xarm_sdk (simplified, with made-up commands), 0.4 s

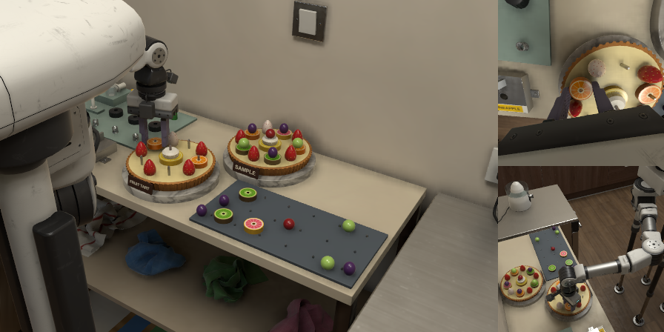R 766 287 71, 0 0 -100, 34 -94 0, 41. Base. Camera -147 -550 729, 73 45 -51, 54 -84 3
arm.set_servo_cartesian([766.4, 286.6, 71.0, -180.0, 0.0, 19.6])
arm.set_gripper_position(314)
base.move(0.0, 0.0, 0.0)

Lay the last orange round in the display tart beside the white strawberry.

arm.set_servo_cartesian([766.1, 286.2, 62.1, -180.0, -0.1, 19.6])
arm.set_gripper_position(430)
base.move(0.1, 0.2, 0.0)
